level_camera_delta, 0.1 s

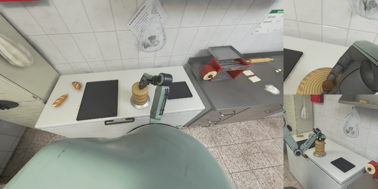R -9 583 480, -50 86 -3, -4 2 100, 13, tips 19 33 149, 21 76 150, 8 54 76, -13 51 68. Base. Head 26 56. Camera 807, 0 83 56, 100 0 0

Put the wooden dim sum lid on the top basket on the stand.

R500500500500500500511t500491500i499510500m500499505r500498507 B500500500
